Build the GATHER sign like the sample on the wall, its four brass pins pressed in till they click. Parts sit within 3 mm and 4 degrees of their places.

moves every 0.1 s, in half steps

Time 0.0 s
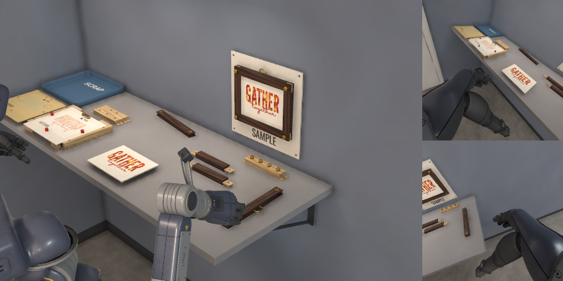C527 R494704552479566573598511518096t515488623i521606624m504606625r487607622l472604602e472734468 L360707632573565521534492406096t515512623i521394624m504394625r487393622l472396602e322745571

R499498498 L499498498
R499494498 L499494498
R499480498e500482500 L499480498e501482502
R499464496e500464500 L499464496e502464499
R497452497e502456501 L497452497e499456502
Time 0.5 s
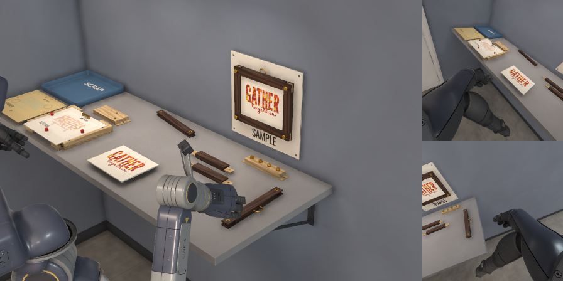C527 R494698552479566572598511518096t515488623i521606624m504606625r487607622l472604602e473729468 L360701632573565521533492406096t515512623i521394624m504394625r487393622l472396602e321741571

R497452497e503456503 L497452497e495454505
R499458498e500460500 L499458498e500458500
R499472498e493470496 L499472498e508470490
Re493486496 L499488498e508486490
hold
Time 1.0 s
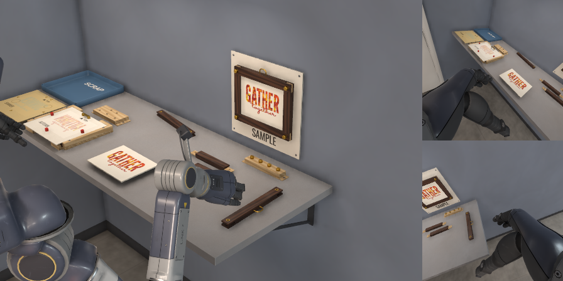C527 R494690552479566572598511518096t515488623i521606624m504606625r487607622l472604602e472720467 L360694632573565521534492406096t515512623i521394624m504394625r487393622l472396602e322732570

R499498498
hold
hold
hold
B505500500
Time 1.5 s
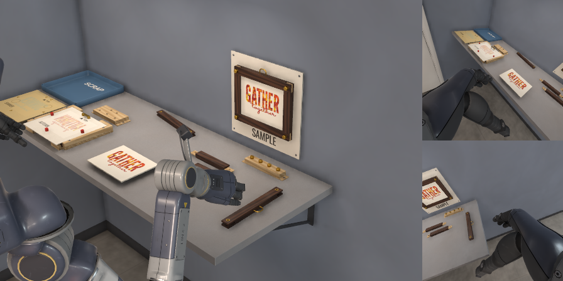C527 R494690552479566572598511518096t515488623i521606624m504606625r487607622l472604602e472720468 L360694632573565521534492406096t515512623i521394624m504394625r487393622l472396602e322732570

B514500500
B523501501
B530501501
B538501501
B544501501
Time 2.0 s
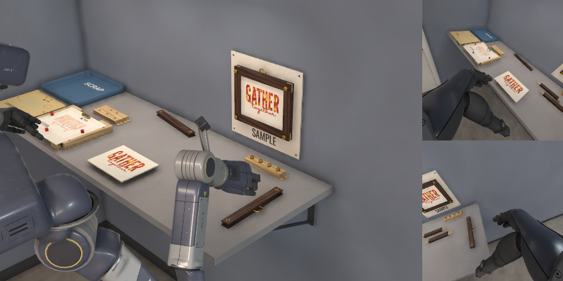C527 R503690561479566572598511518096t515488623i521606624m504606625r487607622l472604602e482720477 L369694641573565521534492406096t515512623i521394624m504394625r487393622l472396602e331732580

B549501501
B553502501
B556502502
B556502502
B556501502
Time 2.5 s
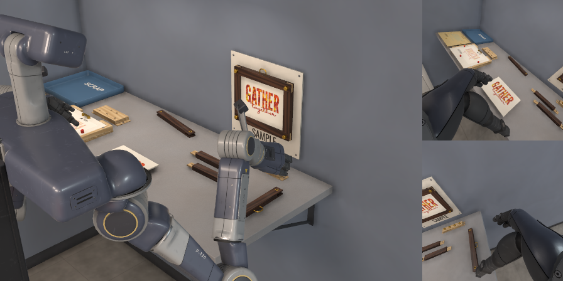C527 R527690586478566572597511519096t515488623i521606624m504606625r487607622l472604602e504720499 L392694665573565521534492406096t515512623i521394624m504394625r487393622l472396602e352732600

B555501501
B552501501
B547501501
B542501501
B535501501
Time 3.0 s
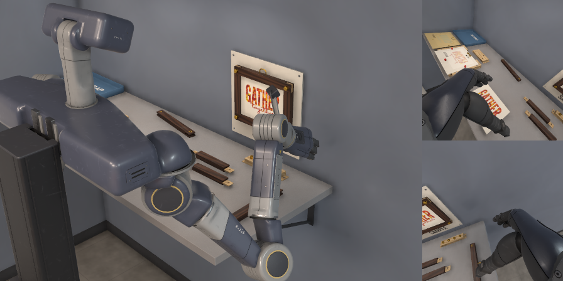C527 R546690605478566572597511520096t515488623i521606624m504606625r487607622l472604602e524720518 L411694683573565522535492407096t515512623i521394624m504394625r487393622l472396602e372732620

B528501501
B520501501
B511501501
hold
hold
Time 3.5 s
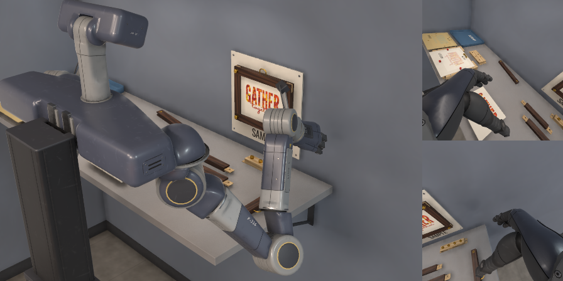C527 R551690610478566572597511520096t515488623i521606624m504606625r487607622l472604602e530720526 L415694689573565522535492407096t515512623i521394624m504394625r487393622l472396602e378732626

hold
hold
hold
hold
hold
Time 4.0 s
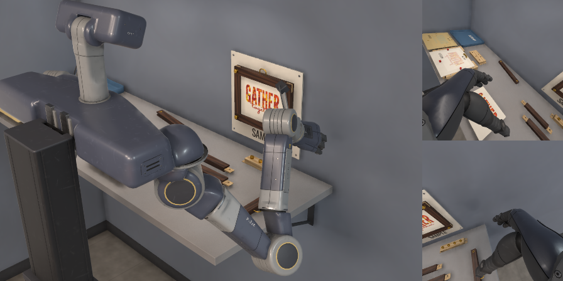C527 R551690610478566572597511520096t515488623i521606624m504606625r487607622l472604602e530720526 L415694689573565522535492407096t515512623i521394624m504394625r487393622l472396602e378732626

hold
hold
hold
hold
Ri501500500r500495501
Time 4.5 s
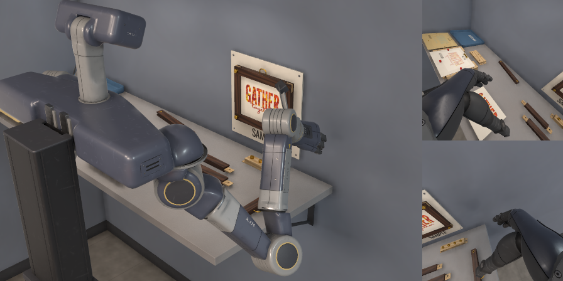C527 R551690610478566572597511520096t515488623i521606624m504606625r487607622l472604602e530720526 L415694688573565522535492407096t515512623i521394624m504394625r487393622l472396602e378732626

Rm501500500r500472499l501485506
Ri502500500m502500500r501440477l505454502
Rr502440452l507436478
Rr504464447l506451454
hold
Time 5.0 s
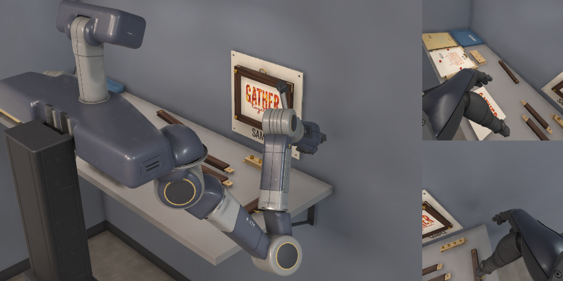C527 R551690610478566572597511520096t515488623i523606624m506606625r490540580l478540585e530720526 L415694688573565522535492407096t515512623i521394624m504394625r487393622l472396602e378732626

Rr500500487l501499476
Rl500501492
R492508502498504499500t500506501i501490501m500493500r500500499l500501496
R476528513491516498500t500512501i501485501m500488500r500500499
R462544521487528497500i500486501m500488500
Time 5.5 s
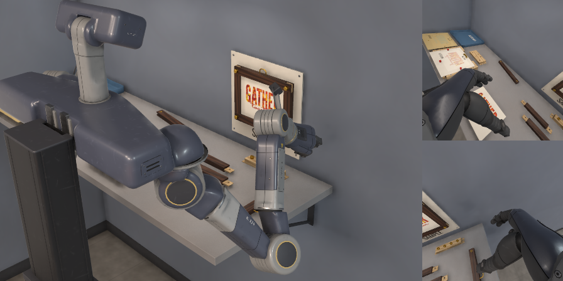C527 R548695612484569571599511511085t515496624i524594626m506598625r490540566l478539559e529721527 L415694688573565522535492407096t515512623i521394624m504394625r487393622l472396602e378732626

R457548524486532493500t500513500i500489500m500488500
R457550524484530496500t500513500i500488500m500488500
R459552524485530498500t500514500i500489500m500488500
R461556523485530498500t500513500i500491500m501488500e490498546
R461558523483530498500t500504500m501495500e488496549
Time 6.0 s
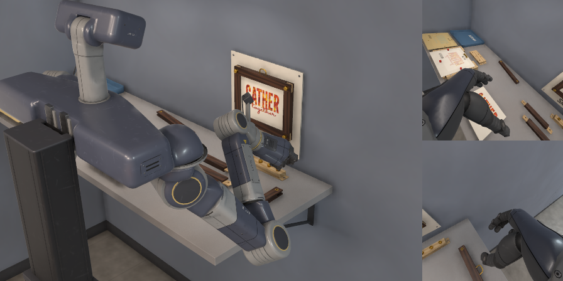C527 R537710619507579561598507480049t515515624i524578626m506580625r490540566l478539559e526722538 L415694689573565522535492407096t515512623i521394624m504394625r487393622l472396602e378732626

R464556520485530500500t500503500m500495500e476502550
R468546521490524501500i500498500m500498500e443524550
R474544517490520503500t501515498i499491499m499492498r500500498l501500499e403548549
R473550514488522503500t500501500i500499500m500499500r500501500l501500500e393544541
R469560515486526502500t500499500r500500501e400530537
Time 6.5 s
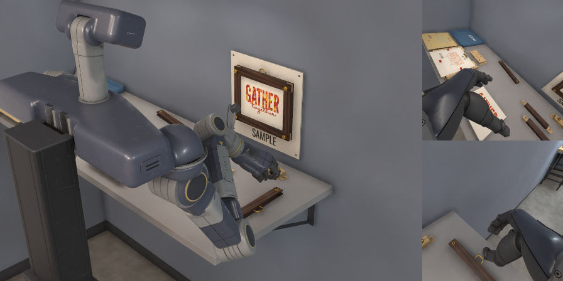C527 R529725624518586548590505457037t515522624i523573625m506575625r490540565l479539559e507730552 L415694689573565522535492407096t515512623i521394624m504394625r487393622l472396602e378732626

R464568522486528502500t499494501r500500501l500500501e408518537
R463576524486530504500i500502500m500501500e419506536
R463576524487530506500e429496536
R463576522487530506500e442488538
R468568519489526505500e454484537
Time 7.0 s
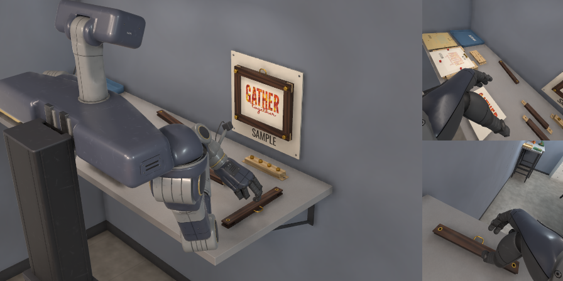C527 R519746630526592529574500433044t515517624i524576626m506577625r490540566l479539560e486731561 L415694689573565522535492407096t515512623i521394624m504394625r487393622l472396602e378732626

R482536509494514502500e475490521
R494508500498504501500
hold
hold
hold
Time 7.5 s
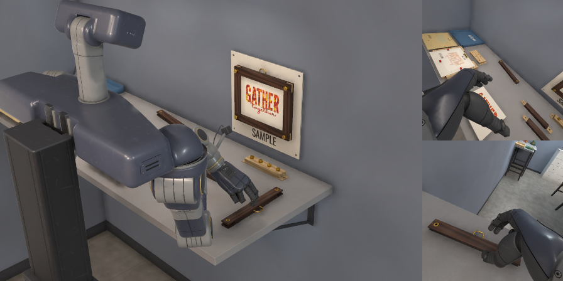C527 R518749631527593526571500430044t515517624i524576626m506577625r490540566l479539560e482729564 L415694688573565522535492407096t515512623i521394624m504394625r487393622l472396602e378732626

hold
hold
hold
R501498496
hold
hold
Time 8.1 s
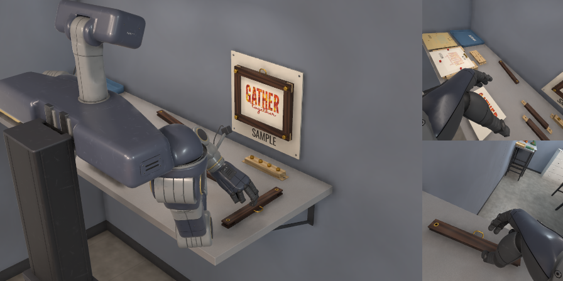C527 R518749631527593526571500430044t515517624i524576626m506577625r490540566l479539560e482730564 L415694689573565522535492407096t515512623i521394624m504394625r487393622l472396602e378732626

R499522496501500502500
R497544495
R498544494
R499534496t500505500i500495500m500496500
R499522496t500506500m500495500
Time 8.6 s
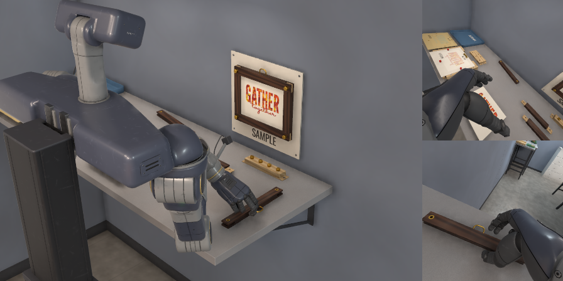C527 R518758631526593526571500430043t515518625i524575626m506576625r490540566l479539560e482731561 L415694689573565522535492407096t515512623i521394624m504394625r487393622l472396602e378732626

R499512496i500495500
Rt500505500i500494500m500495500
R499500498t500505500i500495500m500495500
Ri500494500
Rt500505500i500494500m500495500
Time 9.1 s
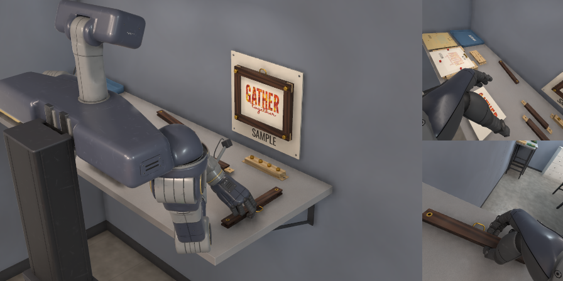C527 R518760631526593527571500430027t515525625i524567626m506568625r490540566l479539560e482732561 L415694689573565522535492407096t515512623i521394624m504394625r487393622l472396602e378732626

Rt500500499i500499500m500495500
hold
Rt500505499i500496499m500500499
Rt501511499i500494499m500499499r500500498l500500499
R501494498t501515497i499492498m500497498r500500497l501500497
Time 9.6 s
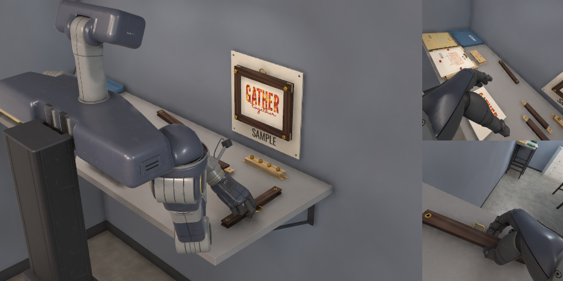C527 R518760631526593527571500430025t515526624i524565626m506566625r490540566l479539560e482732561 L415694689573565522535492407096t515512623i521394624m504394625r487393622l472396602e378732626

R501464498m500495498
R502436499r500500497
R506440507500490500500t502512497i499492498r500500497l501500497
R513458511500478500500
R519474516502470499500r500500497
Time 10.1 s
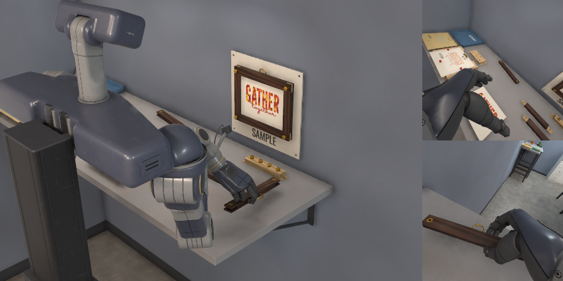C527 R519748633523593529577500436023t515527624i524565626m506566625r490540561l479539555e483730563 L415694689573565522535492407096t515512623i521394624m504394625r487393622l472396602e378732626

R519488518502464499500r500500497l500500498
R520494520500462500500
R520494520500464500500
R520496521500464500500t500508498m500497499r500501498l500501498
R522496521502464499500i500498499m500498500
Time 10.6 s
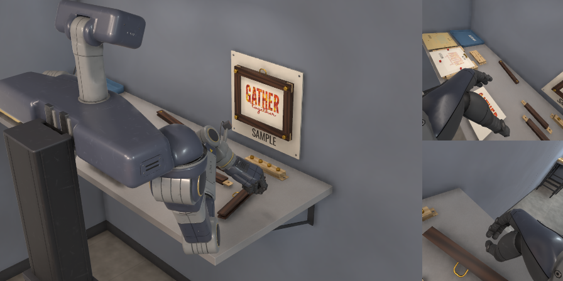C527 R524746639512593535594501466006t516538622i523557624m506561623r490540558l479540553e487732559 L415694689573565522535492407096t515512623i521394624m504394625r487393622l472396602e378732626

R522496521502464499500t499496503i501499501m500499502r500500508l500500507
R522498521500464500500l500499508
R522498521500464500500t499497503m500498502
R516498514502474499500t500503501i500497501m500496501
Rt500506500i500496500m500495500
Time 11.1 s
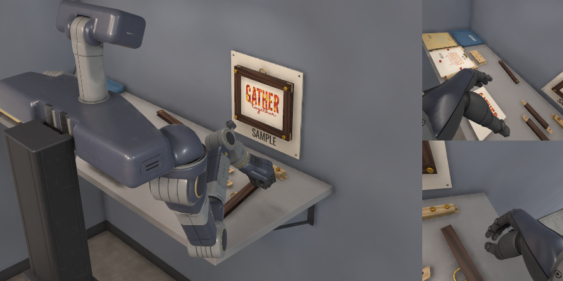C527 R530745646500593537600501498007t515536625i524556625m506559626r490540566l479539560e491733557 L415694689573565522535492407096t515512623i521394624m504394625r487393622l472396602e378732626

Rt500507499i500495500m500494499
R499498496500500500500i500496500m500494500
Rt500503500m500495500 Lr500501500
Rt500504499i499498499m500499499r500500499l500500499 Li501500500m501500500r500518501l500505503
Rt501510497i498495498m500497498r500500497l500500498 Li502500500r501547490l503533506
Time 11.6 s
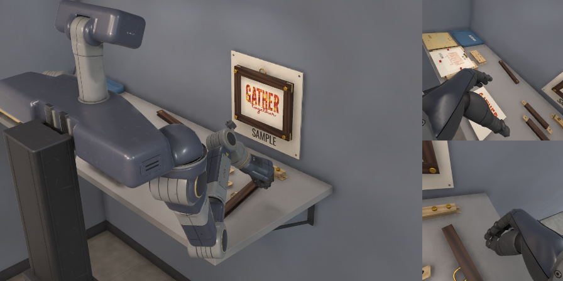C527 R530745645500593537600501499000t515542625i524551626m506552625r490540566l479539560e491733557 L415694689573565522535492407096t515512623i521394624m504394625r487397622l472396603e378732626

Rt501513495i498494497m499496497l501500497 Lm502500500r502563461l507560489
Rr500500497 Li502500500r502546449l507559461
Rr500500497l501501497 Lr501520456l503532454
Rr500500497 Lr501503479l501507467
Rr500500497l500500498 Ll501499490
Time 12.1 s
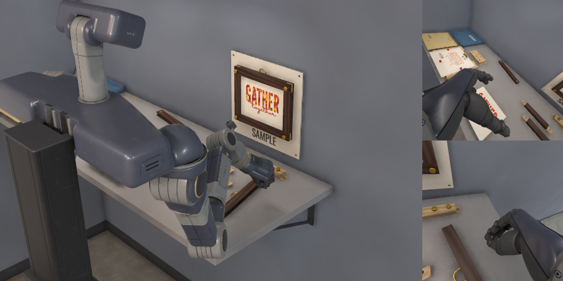C527 R530745645500593537600501498000t515545623i524551625m505552625r491540561l479540555e491733557 L415694689573565522535492407096t515512623i524395624m506394625r489459569l478461564e378732626

R501498496501500502500i499495498l500500498 L505500495t500497501i500506501m500503500r501500497l501500496
R507496486507500512500t501501499i500502500m501503500r499500500l500500499 L536510486499494504500t500489501i500515501m500512500r500500498
R514494474514502523500t500483502i503517502m501517502r499500503l500500502 L575524478496488509500t500489501i500514501m500512500
R520492466518502530500t500469501i502525501m501527501r500500504 L594528471497486511500t500488500i500511500m500512500l500500499
R520492466519502532500t500469501i500526500m500526501l500499505 L595528468497486511500t500489500i500511500m500512500
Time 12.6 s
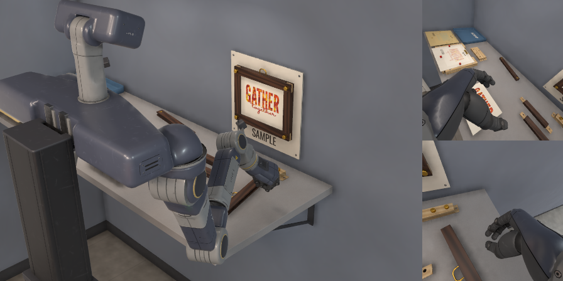C527 R532744642486588545599516498018t515532625i526564627m506566626r490540562l479540556e491734553 L428699685567570525542493410078t515501624i524410626m506406625r490460566l479461560e384733627

R516492467517502531500i498517499r500500502 L592530471497484511500t500487500i500511500m500512500e536498526
R514492469516502529500t500492499m500506499r500500502l500500502 L586532473499484511500t500486500i500511500m500512500e535494532
R512494474514502523500l500500501 L568526477498488509500t500489500i500505500m500506500e533492530
R509494479511502518500r500500502 L552520484498492507500t500497500i500504500m500505500e530492527
R507494481509500516500 L544516486497492505500t500497500m500504500e530494521
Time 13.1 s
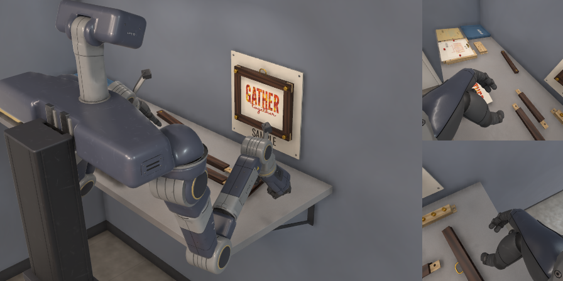C527 R535742635468576557592538500054t515512624i524581626m506581625r490540565l478539559e491736549 L448706679558576531553495415048t515484624i524422626m506420625r490460566l479461560e393732635

R506496482509500516500 L544514488499492504500i500503500m500502500e561510494
R507496481509502516500 L548518487497494505500t500501500i500501500e587526462
R509498479511502518500 L553524482495492505500t500499500m500501500e585524452
R511496478511500518500 L555526481498490507500i500499500e570514458
R512494476512500522500 L565530478498490509500e566508461
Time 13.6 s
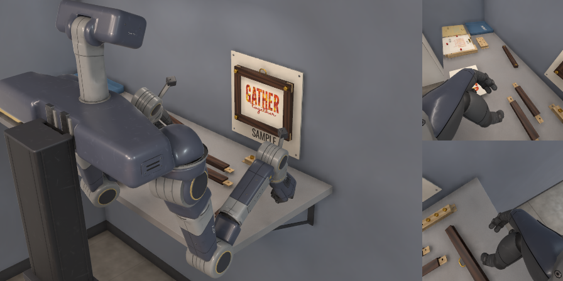C527 R537741630456563564584554504054t515512624i524581626m506582625r490540566l478539559e492737547 L463713676550580533561495421045t515483624i524424626m506423625r490460566l479461560e413736627

R511494472516502527500 L577538477496488509500e569502463
R513494470518502530500 L586544473494486508500e569496463
R514494469518502530500 L588544472494488508500e566492468
R514496467517502531500 L588546472494488508500e562486475
R513496470517502531500 L586548475494486508500e562482475
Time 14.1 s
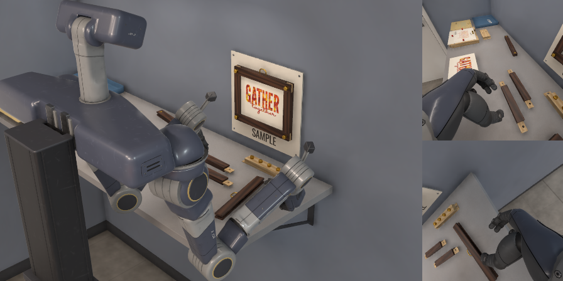C527 R540738624444540573568572512054t515512624i524581626m506582625r490540566l478539559e493737545 L484724670539585534569497428044t515483624i524424626m506424625r490460566l479461560e431735618

R513494470517502531500 L583548478494486508500e563478471
R513494470518502530500 L583550476494488508500e563474479
R511494470518502530500 L581552476494488508500
R511494470517502531500 L579552479493486506500
R511494472518502530500 L579552479493488506500
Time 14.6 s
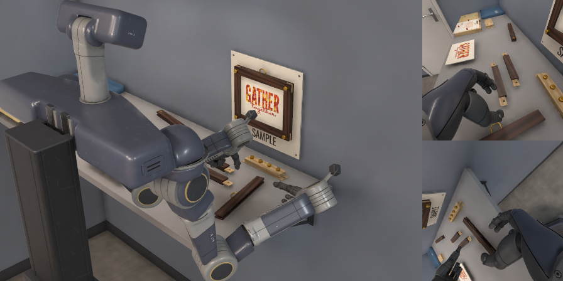C527 R544736615438506578541587526054t515512624i524581626m506582625r490540566l478539559e495737544 L509740663527590534580499440044t515483624i524424626m506424625r490460566l479461560e449727613

R509494473518502528500 L577552479491488506500
R507496471516502529500 L556538485493490506500
R509496471516502529500 L523518492
R505494480514500523500 L501504498
R500494492507500511500
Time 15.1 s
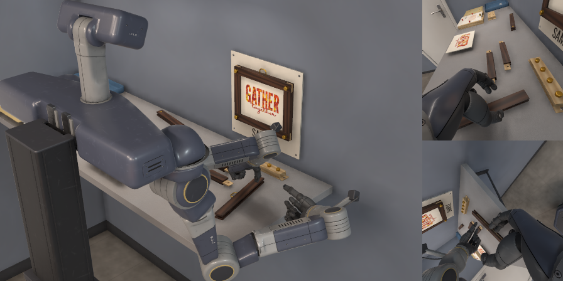C527 R548734608442477578518590540054t515512624i524581626m506582625r490540566l478539559e496737543 L522749660520593532584500445044t515483624i524424626m506424625r490460566l479461560e460717612

R498498499
hold
hold
hold
hold
R492500502 L494498500
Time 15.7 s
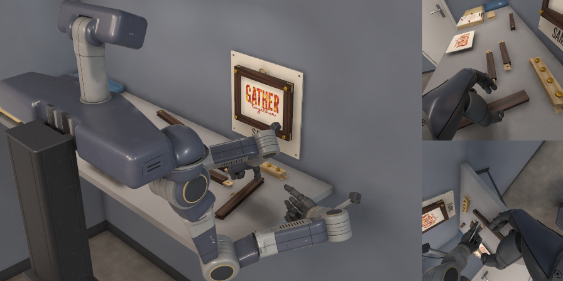C527 R548733608442477578517590540054t515512624i524581626m506582625r490540566l478539559e496737543 L522749660521593531583500445044t515483624i524424626m506424625r490460566l479461560e459717612

hold
hold
hold
L498522499
L499544498
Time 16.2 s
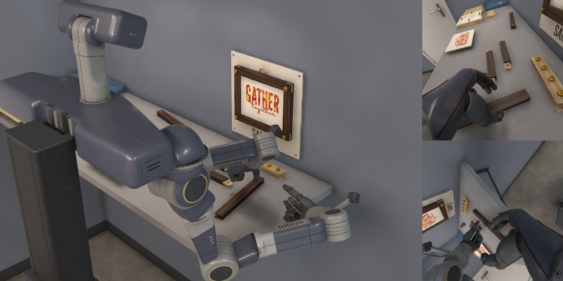C527 R547734608442477578517590540054t515512624i524581626m506582625r490540566l478539559e496737543 L521752660520593531583500445044t515483624i524424626m506424625r490460566l479461560e459718612

L498546499498502501500
L498536501t500496500i500505500m500504500
L496524501t500495500i500506500m500505500
L496512499i500506500m500505500
L496504499t500496500i500506500m500505500
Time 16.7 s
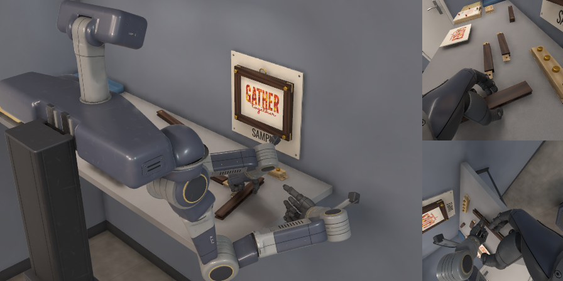C527 R547734608442477578517590540054t515512624i524581626m506582625r490540566l478539559e496737543 L521760660521593531583500444034t515478624i524430626m506429625r490460566l479461560e458719611

Lt500496500i500506500m500505500
Lt500496500i500506500m500505500
Lt500496500i500506500m500505500
Lt500498500i500502500m500505500
Lt499500500m500505500
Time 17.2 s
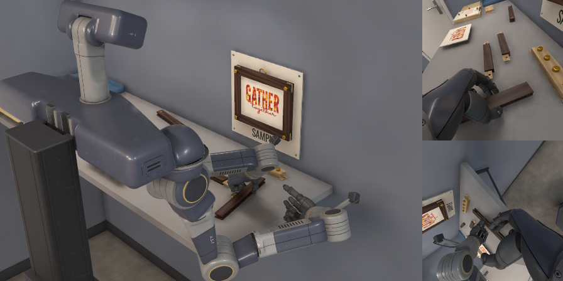C527 R547734608442477578517590540054t515512624i524581626m506582625r490540566l478539559e496737543 L521760660521593531583500444026t515476625i524435626m506436626r490460566l479461560e458719611

Lt500495499i499504499m500501499
Lt501488497i499507498m500503498r500500498l500499498
L498496501t502481495i499510497m500506497r500500497l501500497
L498474499t502480495i499510497m500507497
L496450499m500508497r500500497l501500497
L493444498498500494500i498510497r500500497
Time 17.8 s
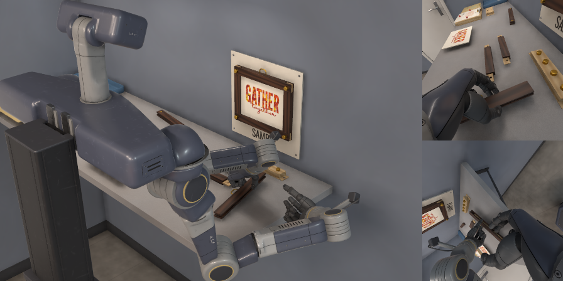C527 R547734608442477578517590540054t515512624i524581626m506582625r490540566l478539559e496737543 L521756660521593531583500444023t515474624i524437626m506436625r490460563l479461557e458718611

L491452496497502488500t502482495l501500497
L489470497493504481500r500500497l500500498
L489482499488506472500
L490486501487508468500r500499497l500500498
L490486501487508468500
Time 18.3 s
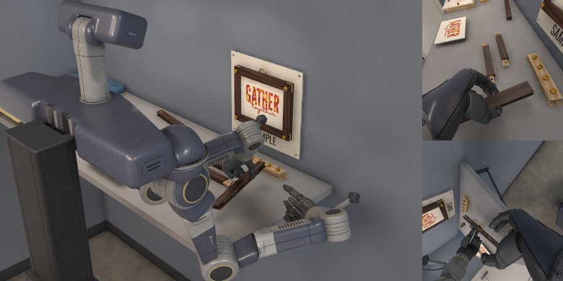C527 R547734608442477578517590540054t515512624i524581626m506582625r490540566l478539559e496737543 L520746659541589522578478441023t515474624i524437626m506436625r490460559l479461554e452725611

L489486499487508468500
L489486499487508468500r500499499l500499499
L489486499487508468500
L489486499488508470500
L491486498488506470500r499499499l500499499
